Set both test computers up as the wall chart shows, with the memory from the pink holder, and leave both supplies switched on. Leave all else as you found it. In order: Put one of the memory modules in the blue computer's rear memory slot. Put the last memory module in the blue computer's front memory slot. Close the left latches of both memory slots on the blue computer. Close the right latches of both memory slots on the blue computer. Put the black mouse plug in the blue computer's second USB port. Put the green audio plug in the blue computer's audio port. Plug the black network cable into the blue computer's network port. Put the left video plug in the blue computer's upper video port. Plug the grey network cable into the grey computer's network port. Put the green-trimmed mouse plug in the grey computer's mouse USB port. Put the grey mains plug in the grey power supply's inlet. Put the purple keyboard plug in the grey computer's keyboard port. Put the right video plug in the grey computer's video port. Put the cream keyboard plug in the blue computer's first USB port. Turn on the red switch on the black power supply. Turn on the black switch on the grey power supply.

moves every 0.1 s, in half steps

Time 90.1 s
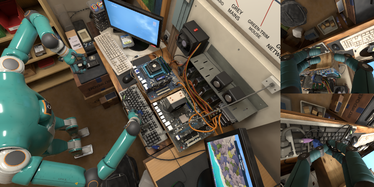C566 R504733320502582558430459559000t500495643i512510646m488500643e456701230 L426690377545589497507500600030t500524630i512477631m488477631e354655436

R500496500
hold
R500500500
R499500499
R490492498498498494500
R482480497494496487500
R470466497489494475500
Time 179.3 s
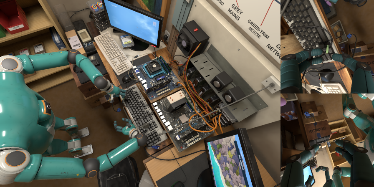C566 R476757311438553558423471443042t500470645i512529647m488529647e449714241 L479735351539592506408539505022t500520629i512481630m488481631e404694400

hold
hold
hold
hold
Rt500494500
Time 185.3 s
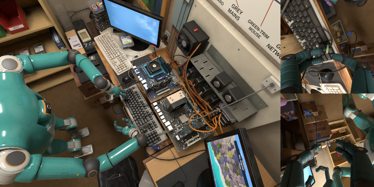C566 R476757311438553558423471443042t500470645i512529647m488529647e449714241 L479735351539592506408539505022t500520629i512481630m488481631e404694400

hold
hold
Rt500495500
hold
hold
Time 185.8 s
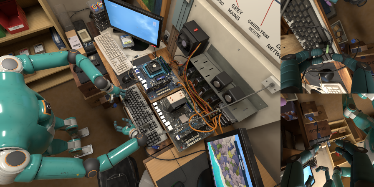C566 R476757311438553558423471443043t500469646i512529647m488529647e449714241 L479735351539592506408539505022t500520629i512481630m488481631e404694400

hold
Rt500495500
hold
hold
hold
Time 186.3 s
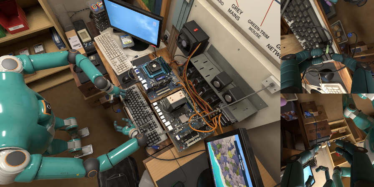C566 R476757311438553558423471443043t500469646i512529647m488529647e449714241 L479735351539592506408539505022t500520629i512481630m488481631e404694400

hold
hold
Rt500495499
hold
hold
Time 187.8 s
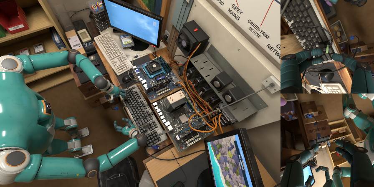C566 R476757311438553558423471443044t500468646i512529647m488529647e449714241 L479735351539592506408539505022t500520629i512481630m488481631e404694400

Rt500496500
hold
Rt500497499
hold
hold
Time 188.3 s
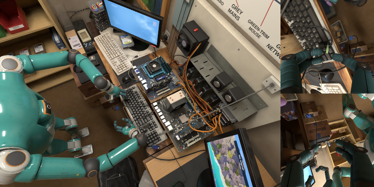C566 R476757311438553558423471443043t500469646i512529647m488529647e449714241 L479735351539592506408539505022t500520629i512481630m488481631e404694400

hold
Rt500496500
hold
hold
hold
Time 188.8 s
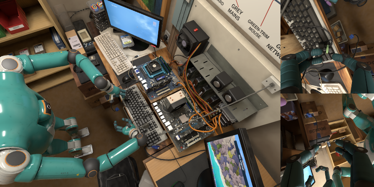C566 R476757311438553558423471443042t500470646i512529647m488529647e449714241 L479735351539592506408539505022t500520629i512481630m488481631e404694400

hold
hold
hold
hold
hold
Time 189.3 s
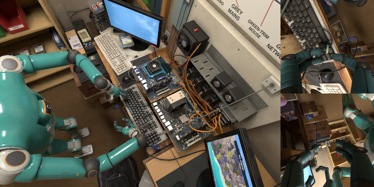C566 R476757311438553558423471443042t500470646i512529647m488529647e449714241 L479735351539592506408539505022t500520629i512481630m488481631e404694400

hold
Rt500495500
hold
hold
hold
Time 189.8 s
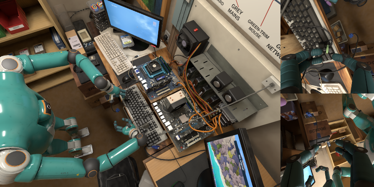C566 R476757311438553558423471443043t500469646i512529647m488529647e449714241 L479735351539592506408539505022t500520629i512481630m488481631e404694400

hold
hold
hold
hold
hold
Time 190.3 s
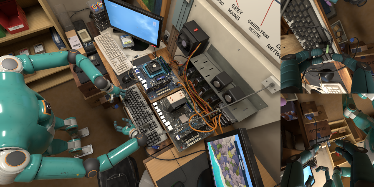C566 R476757311438553558423471443043t500469646i512529647m488529647e449714241 L479735351539592506408539505022t500520629i512481630m488481631e404694400

hold
Rt500496499
hold
hold
hold
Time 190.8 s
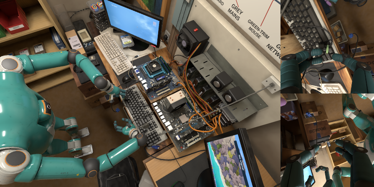C566 R476757311438553558423471443042t500470645i512529647m488529647e449714241 L479735351539592506408539505022t500520629i512481630m488481631e404694400

Rt500494500
hold
hold
hold
Rt500494501
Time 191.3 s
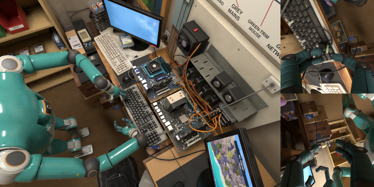C566 R476757311438553558423471443042t500470645i512529647m488529647e449714241 L479735351539592506408539505022t500520629i512481630m488481631e404694400

hold
hold
Rt500495500
hold
hold
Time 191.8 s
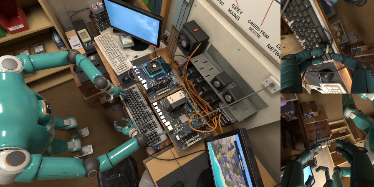C566 R476757311438553558423471443044t500468646i512529647m488529647e449714241 L479735351539592506408539505022t500520629i512481630m488481631e404694400

hold
Rt500496499
hold
Rt500496499
hold
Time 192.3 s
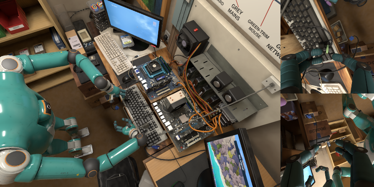C566 R476757311438553557423471443042t500470645i512529647m488529647e449714241 L479735351539592506408539505022t500520629i512481630m488481631e404694400

R504498502t500503500i500495500m500495500 L504506502500500497500t500498500i500501500m500501500
R497496497t500504500 L505514503502498493500t500495498i500503499m500504499e496502504
R487490485499500499500i500495500m500495500 L508526503504496486500t500498499i500501499m500502499
R475482469497502497500t500504500i500497500 L513534502507496481500t500495497i500504498m500504498
R470466454493508493500t500507498i500494498m500494498 L511538501507496481500t500501501i500500501m500499501
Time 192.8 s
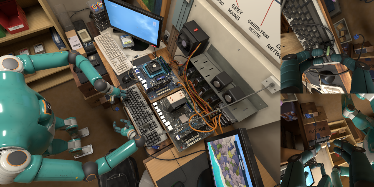C566 R473754308439555557422472444033t500474645i512524647m488524647e446716235 L481740352548587510412547504016t500516628i512483629m488484630e402697401

R472448447489512488500t500502500i500499500m500499500 L513534502504498486500m500499501
R475432445486516481500t500506499i500494499m500494499 L511528504502500493500t500503502
R479418446482522476500t500499501i500502501m500502501 L507520502
R480408453479526473500t500498501e485474423 L504510502t500495500i500505500m500505500
R481404463479528470500
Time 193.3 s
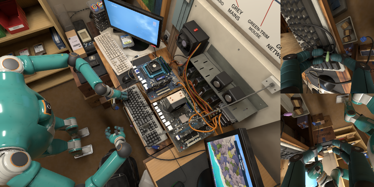C566 R468735294463574556409482464027t500477645i512521646m488521646e439714210 L483746352554584512416553504016t500517629i512484630m488484630e400701400

R483400472479530470500 Lt500495500m500505500
R484398476479530468500 Lt500497500i500504501m500505500
R483400478479532468500 Lt500497500i500504501m500505500
R483400481481534466500e537414481 Lt500497500m500505500
R485406484482532468500e541400486 L501498501t500496500i500504501m500505500
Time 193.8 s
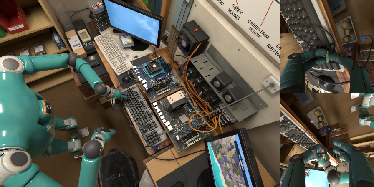C566 R464707287506589545401509495030t500476645i512523647m488523647e445696200 L483746352554584512416553505003t500511629i512491630m488491631e400701400

R488418487486528472500e536392489 L501492501t500501500i500504501m500500499
R491436492489522478500e529400493 L501480501i500505500m500500499
R493458495492516485500e517420498 L500466500i500505500
R497474497496510493500e507450496 L500462500i500505500
Re501480499 L500472500t500495497i500503498m500503498
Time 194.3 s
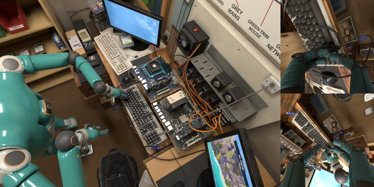C566 R463692284530589533405528511030t500476645i512523647m488523647e451672199 L483741352553584512415553504002t500513630i512496631m488492631e402698401

L501484499t500487492i500508493m500510494
L500494500t500486491i500509493m500511494
Lt500491495i500507496m500507497
Lt500496499i500504498m500503499
Lt500496499i500504498m500504499
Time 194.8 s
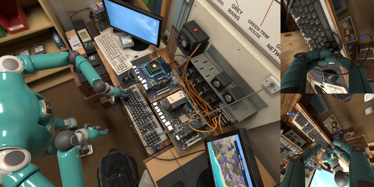C566 R463691284531590532405528512030t500476645i512523647m488523647e451672198 L483738352553584512415553504000t500504625i512501628m488498627e402697401

Li500505498m500505499
Lt500494498m500506498
Lt500494497i500504497m500506497
Lt500495498i500502498m500505498
Lt500497499i500501499m500504499
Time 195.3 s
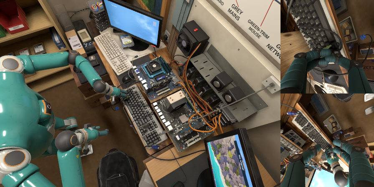C566 R463691284530590532405528512030t500476645i512523647m488523647e451672198 L483738352553584512415553504000t500503626i512501629m488498629e402697401

Lt500499500i500499499m500502499
Lt500502501i500497500m500499500
Lt500504502i500496501m500498501
hold
Lt500502501m500500501
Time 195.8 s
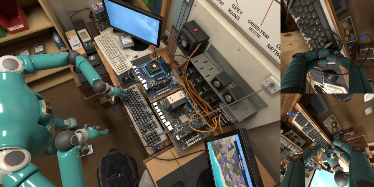C566 R463691284530590532405528512030t500476645i512523647m488523647e451672198 L483738352553584512415553504000t500506628i512497630m488496630e402697401

Lm500501500
Lt500506501i500494501m500495501
Lt500516502i500483501m500484501
Lt500521501i500477500m500477500
Lt500518502i500481500m500481500
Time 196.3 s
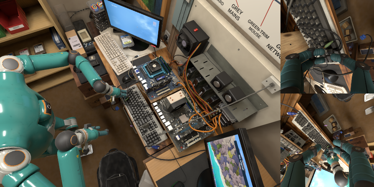C566 R463691284530590532405528512030t500476645i512523647m488523647e451672198 L483738352553584512415553504012t500516630i512486631m488488631e402697401

Lt500510501
hold
Lt500501500i500499500
Lt500499499
Lt500499499
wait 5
L500498500
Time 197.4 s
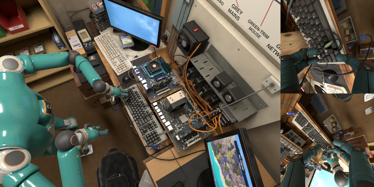C566 R463691284530590532405528512030t500476645i512523647m488523647e451672198 L483738352553584512415553504040t500529630i512472631m488472631e402697401

hold
hold
hold
Lt500495500i500505500m500506500
hold
Li500505500
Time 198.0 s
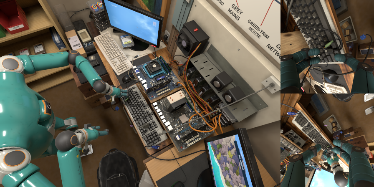C566 R463691284530590532405528512030t500476645i512523647m488523647e451672198 L483738352553584512415553504032t500525630i512476631m488477631e402697401

Lt500497500i500504500m500503500
hold
Lt500500499i500501500
Lt500498498i500504498m500504498
Lt500499500i500501500m500500499
Lt500497499i500503499m500503499
Lt500499501i500499501m500499501
L500500500501502501500t500500501m500499501
L500500500504508504500
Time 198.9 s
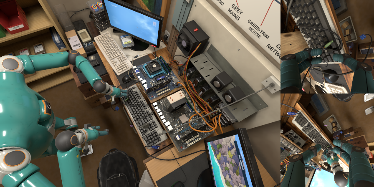C566 R463691284530590532405528512030t500476645i512523647m488523647e451672198 L483738352553584512415552506025t500522629i512480631m488480631e402697401

L501498501508516509500i500499500
L504496502512526513500
L505496503514536519500
L504496504516544524500
L504494504516548524500
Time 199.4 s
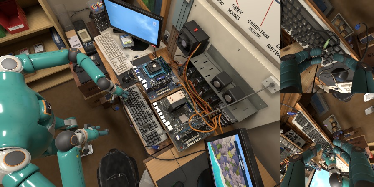C566 R463691284530590532405528512030t500476645i512523647m488523647e451672198 L484737353541591508415535539025t500522630i512479631m488480631e406690400

L505496503514550525500
L505496503514550525500
L505494503510552523500
L505494503507552523500
L505496503507554523500
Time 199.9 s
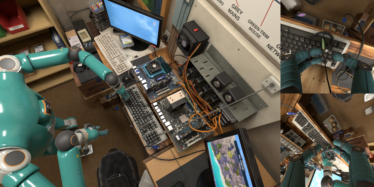C566 R463691284530590532405528512030t500476645i512523647m488523647e451672198 L485736354524597503436514575025t500522630i512479631m488480631e411683397

L505496503506550519500
L505496503505544517500
L503498503502536514500e514482482
L501498501499524508500
L501498501501514504500
